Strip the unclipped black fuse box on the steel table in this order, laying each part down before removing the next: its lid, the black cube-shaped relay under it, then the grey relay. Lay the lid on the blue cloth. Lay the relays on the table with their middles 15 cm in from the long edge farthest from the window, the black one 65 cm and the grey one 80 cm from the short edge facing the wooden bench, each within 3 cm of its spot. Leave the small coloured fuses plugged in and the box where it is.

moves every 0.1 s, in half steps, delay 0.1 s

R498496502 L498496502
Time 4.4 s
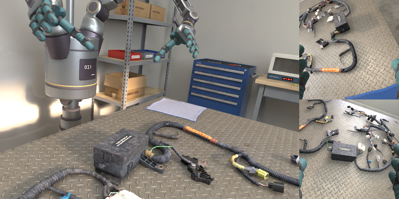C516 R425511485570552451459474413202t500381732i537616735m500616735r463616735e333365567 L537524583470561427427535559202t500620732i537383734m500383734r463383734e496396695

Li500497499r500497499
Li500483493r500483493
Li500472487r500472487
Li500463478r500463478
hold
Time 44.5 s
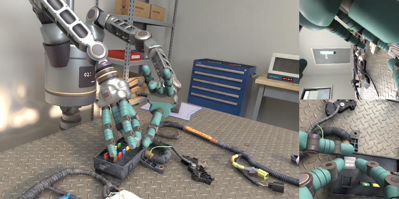C516 R497594453551581472474483405020t500475731i537630730m500524734r463630730e369453504 L508569450470511405501599511200t500611734i537336707m500383735r463336706e492513625

R498470500496484501500 L493536505
R498470502498504498500e503484506 Lt500543478
R501472506498520498500e513482508
R503470508498528498500 Lt500543477
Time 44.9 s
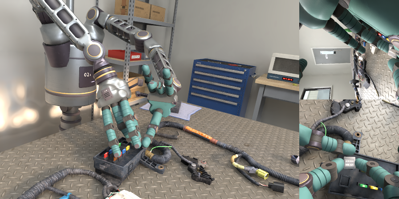C516 R497593453552581473479482404020t500475731i537624732m500524735r463626732e370451505 L508569450470511405501599511200t500612735i537336707m500383735r463336706e492513626

R505470505498530498500 L493538505
R503470504498520498500 Lt500543475
Lt500545474
hold
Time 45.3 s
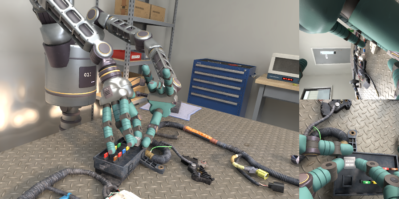C516 R497593454547581465464481408020t500475731i537624732m500524735r463626732e371452505 L508569450470511405501599511200t500612735i537336707m500383735r463336706e492513626

hold
R498472500498486500500 L493538505t500545475
R498472498498474500500
R497470496500470498500
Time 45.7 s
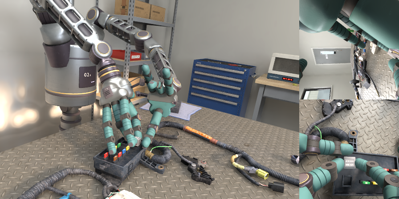C516 R497593454548581468470481407020t500475731i537624732m500524735r463626732e371452505 L508569450470511405501599511201t500613734i537336707m500383735r463336706e492513626

R497470496498474498500e484492500
Re483502496 Lt500544475
R498492502500504502500 Lt500544475
R505500505502518500500e514506500
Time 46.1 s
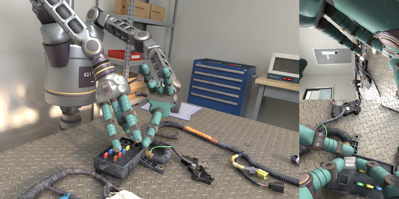C516 R496589453553581474483480403020t500475731i537624732m500524735r463626732e369448506 L508569451470510405502600510202t500614734i537336707m500383735r463336706e491514625

R509500507500528500500
R505498503498530500500 Lt500543474
R504496501498522500500 Lt500543474
hold
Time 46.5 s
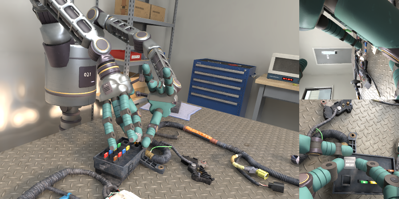C516 R497589454548580465466481408020t500475731i537624732m500524735r463626732e371449506 L508569451470510405501600510202t500614734i537335706m500383735r463336706e491514625

Lt500543475i500500499
hold
hold
R500500502504498501500t500532485m500449471r500498501 Li500500499
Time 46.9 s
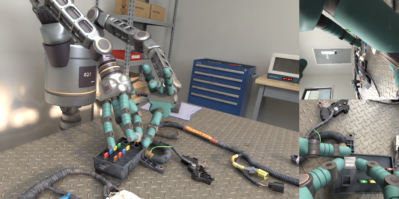C516 R497589453548580464464480409020t500475731i537624732m500524735r463626732e370450505 L508569450470510405501599510202t500614733i537336706m500383735r463336706e491514624

R500498500508496501500t500529486m500452474 Li500501501
R498496498510494499500t500528487m500454476 Lt500544475
R499494496510494497500t500527488m500456477 L495540505i500500501
R497496496510494497500t500526489m500457478 L495530505
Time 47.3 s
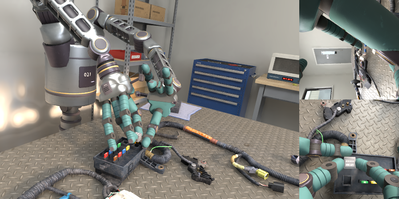C516 R497589454550581470467486407020t500475731i537624732m500524735r463624733e371448506 L508569450470510405502599510202t500615733i537336706m500383735r463336706e491514625

R496494499508494499500 L495520505
R484484504506496499500t500525489m500458479 L495508507t500542475
R469470512 L497500508
R447464526502498498500 L497492510
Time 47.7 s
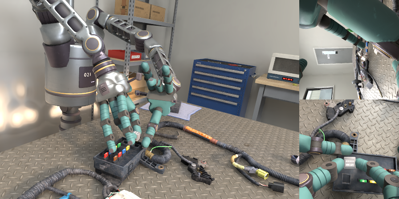C516 R495587453552582475469491405020t500475731i537624732m500524735r463624733e368448506 L507566450470509405502600509202t500623730i537336707m500383735r463336706e492512626

R429466538t500524489m500459479 L500488512t500532480
R427480557 L503484518t500526483
R438494573 L505484520t500520487
R446510590502502502500t500525489 L515484532t500512492
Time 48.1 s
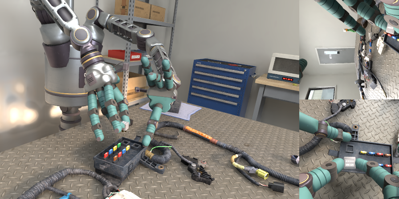C516 R482581461553581476470491405021t500475731i537624732m500524735r463624733e359435509 L507562451471508405502600508202t500640721i537336707m500383735r463336706e495510628

R450518602504504501500m500458479 L521480546t500505497
R455518613e435540485 L531474560t500498502
R462516616504502499500 L534468568t500488508
R462516614504502499500 L534466568t500477513
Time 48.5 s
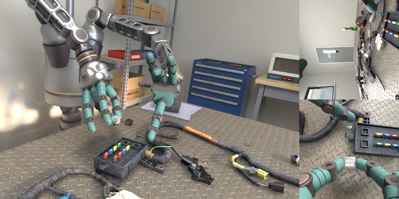C516 R472584481552582475468491406021t500475731i537624732m500524735r463624733e344439508 L512558459471510405503600509202t500646718i537336707m500383735r463336706e503504638

R461518612504502499500 L532470566t500477512
R464530604504502499500e464560485 L531470564e524470541
R468548591 L531472562t500491504e522468541
R477564566504500499500 L528474553e517474532
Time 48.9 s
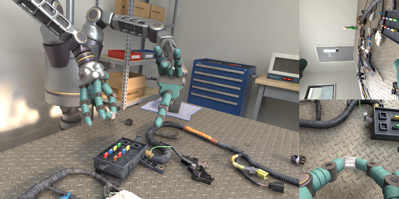C516 R465589502551582474465492407021t500475731i537624732m500524735r463624733e334447506 L519553472471510405503599510202t500622731i537336707m500383735r463336706e511498650

R487566540 L522478543e512482525
R494558517 L512484529t500499500e505490509
R499540508
R499526504 L499494504
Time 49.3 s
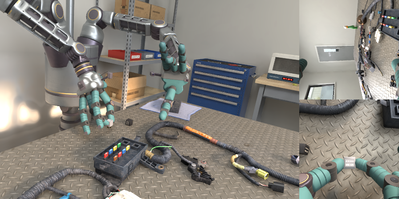C516 R462602508552582475465493406021t500475731i537624732m500524735r463624733e331464502 L523550479471511405503599510202t500619732i537336707m500383735r463336706e515493658

R498520502
R498512500
R500504502
hold
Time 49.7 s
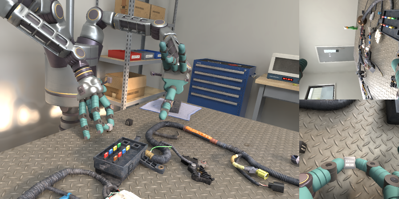C516 R462606508552582475466494406021t500475731i537624732m500524735r463624733e332469501 L523550479470511405503599510202t500619732i537336707m500383735r463336706e515492658

L499496504
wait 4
R498494502 L498494502
hold
hold
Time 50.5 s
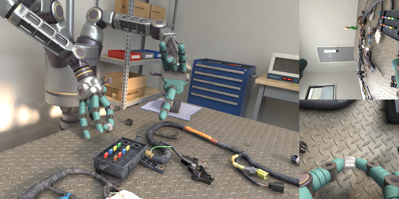C516 R462606508552582475465494406021t500475731i537624732m500524735r463624733e332469501 L523550479470510405503599510202t500619732i537336707m500383735r463336706e515492658

hold
R500500502
R500504502
hold
hold
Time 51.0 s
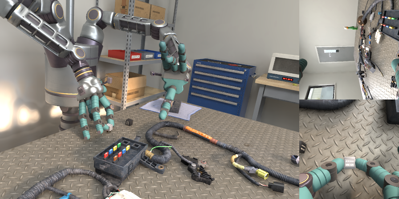C516 R462606508552582475466494406020t500475731i537624732m500524735r463624733e332469501 L522549479470510405503599510202t500619732i537336707m500383735r463336706e515492658

hold
Rt500519492m500467485
Rt500507498m500488496
Rt500499500m500501500
Rt500499500
Rt500498500m500501500
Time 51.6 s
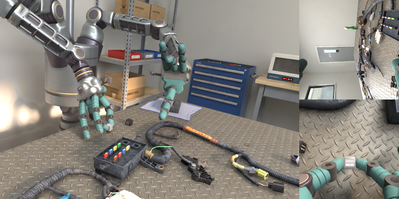C516 R462606508552582475466493406023t500474731i537624732m500525735r463624733e332469501 L522549479470510405503599510202t500619732i537336707m500383735r463336706e515492658

Rt500498500m500501500
R498498502t500494500i500507497m500506500r500507497
Rt500487500i500522488m500512499r500522488
Rt500484500i500526485m500513499r500530482
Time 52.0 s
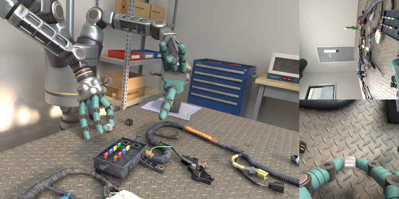C516 R462607508552582475466494406029t500471731i537625732m500528735r463625732e332470501 L522550479470510405503599510202t500619732i537336707m500383735r463336706e515492658

Rt500490500i500522486r500528482
Ri500519486m500504500r500519486
Ri500514489r500510491
R500494502r500505495
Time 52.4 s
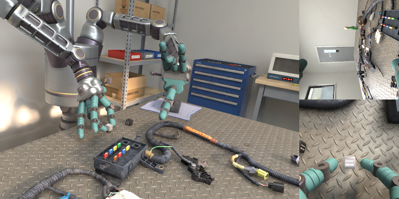C516 R462607508552582475465494406054t500457731i537654715m500540735r463658712e332470501 L523550479470510405503599510202t500619732i537336707m500383735r463336706e515492658

R500484502i500504496r500503497
R498470502i500502498r500503498
R499452504
R495438505e497446510
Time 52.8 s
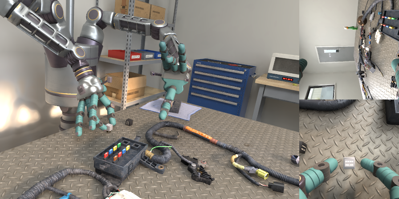C516 R462604508552582475465494406054t500457731i537663708m500540735r463664707e332467501 L522550479470510405503599510202t500619732i537336707m500383735r463336706e515492658

R483426510500500500500
R468420517
R457420522
R449426525e461420536
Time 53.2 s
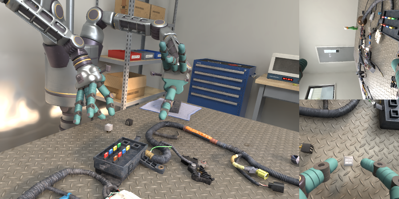C516 R459591510552582475465494406054t500457731i537664707m500540735r463664706e328453505 L522550479470510405503599510202t500619732i537336707m500383735r463336706e515492658

R451436525e461432536
R457446522e468440533
R468460517e482452527
R477470511
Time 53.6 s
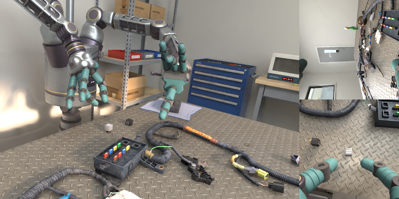C516 R449578515552582475465494407054t500457731i537664707m500540735r463664707e320437513 L522549479470510405503599510202t500619732i537336707m500383735r463336706e515493658

R489484510
R495490505
R498496502
hold
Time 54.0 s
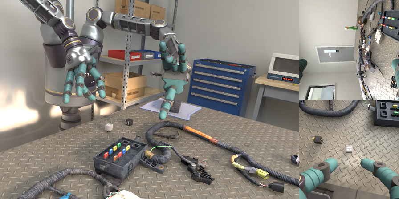C516 R446574516552582475465494406054t500457731i537664707m500540735r463664707e318432516 L522550479470510405503599510202t500619732i537336707m500383735r463336706e515492657

hold
hold
hold
hold
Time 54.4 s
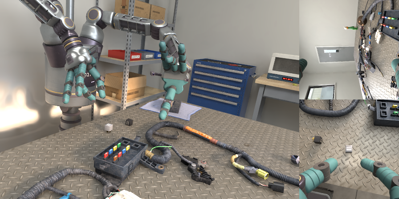C516 R446574516552582475465494406054t500457731i537664707m500540735r463664707e318432516 L522550479470510405503599510202t500619732i537336707m500383735r463336706e515492658

hold
hold
hold
hold
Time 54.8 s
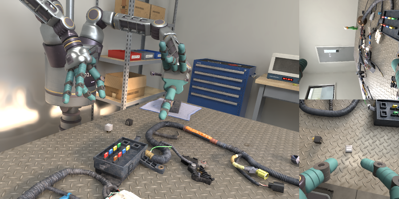C516 R446574516552582475465494406054t500457731i537664707m500540735r463664707e318432516 L522550479470510405503599510202t500619732i537336707m500383735r463336706e515492658

done
